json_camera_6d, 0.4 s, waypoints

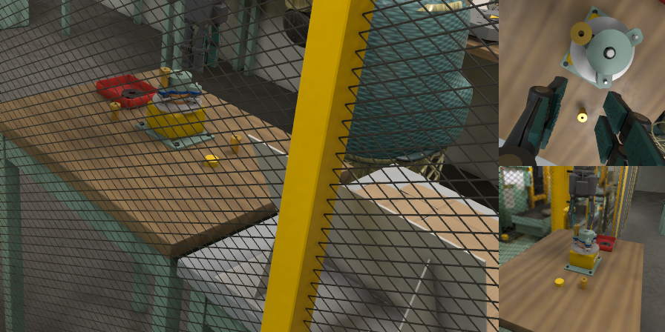R -107 -230 1541, -13 88 46, 51 -34 79, 44. Camera 726, 12 -88 -46
{"arm": {"position": [-0.107, -0.230, 1.541], "rotation": [-0.853, -0.333, 0.401, 0.505, -0.341, 0.793], "gripper": 0.044}}

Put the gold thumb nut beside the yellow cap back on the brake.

{"arm": {"position": [-0.042, -0.179, 1.550], "rotation": [-0.937, 0.052, -0.344, -0.327, -0.472, 0.819], "gripper": 0.044}}
